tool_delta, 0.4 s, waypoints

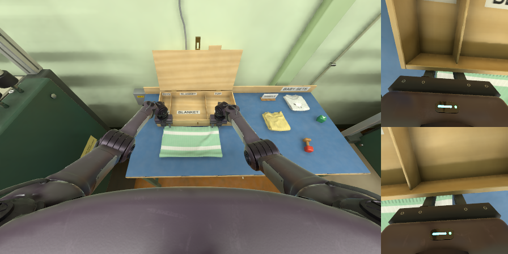R 181 761 492, 0 100 9, 100 0 0, 39. L -171 762 492, 0 100 8, 100 0 1, 38. Base. Head 0 57. Camera 785, 0 84 54, 100 0 0

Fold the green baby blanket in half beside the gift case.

R499500506 L501501506500501500500 B500500500
